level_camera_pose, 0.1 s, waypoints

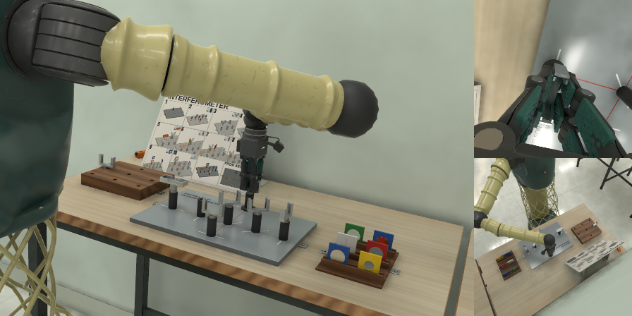R 85 508 1498, 0 100 0, -44 0 -90, 14. Base. Camera 590, 2 28 96, 100 -9 0
R521627624500600500456500410014 B500500500

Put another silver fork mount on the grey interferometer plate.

R521627624500600500456500410029
